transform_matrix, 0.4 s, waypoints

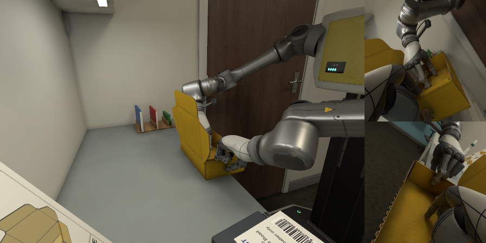R 629 -112 18, -1 1 -100, 19 98 1, 43, tips 12 10 133, 17 90 135, 7 47 78, -11 43 70. L 622 28 36, 9 -39 -92, -21 89 -40, 0, tips 18 -43 132, 17 -67 134, 7 -49 69, -11 -46 60. Base. Camera 892 441 343, -30 -90 -32, -95 32 -2
right matrix: -0.983 0.186 -0.005 0.629 0.186 0.983 0.006 -0.112 0.006 0.005 -1.000 0.018; gripper: 0.043; thumb: 0.012 0.010 0.133; index: 0.017 0.090 0.135; middle: 0.007 0.047 0.078; ring: -0.011 0.043 0.070
left matrix: -0.972 -0.214 0.092 0.622 -0.233 0.893 -0.386 0.028 0.001 -0.397 -0.918 0.036; gripper: 0.000; thumb: 0.018 -0.043 0.132; index: 0.017 -0.067 0.134; middle: 0.007 -0.049 0.069; ring: -0.011 -0.046 0.060
base: 0.000 0.000 0.000

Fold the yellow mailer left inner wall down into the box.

right matrix: -0.983 0.186 -0.011 0.628 0.186 0.983 0.003 -0.114 0.011 0.001 -1.000 0.006; thumb: 0.012 0.009 0.134; index: 0.016 0.090 0.135; ring: -0.011 0.044 0.070
left matrix: -0.972 -0.204 0.121 0.623 -0.237 0.834 -0.498 0.032 0.000 -0.513 -0.859 0.040; thumb: 0.021 -0.073 0.118; index: 0.022 -0.037 0.121; middle: 0.007 -0.049 0.068
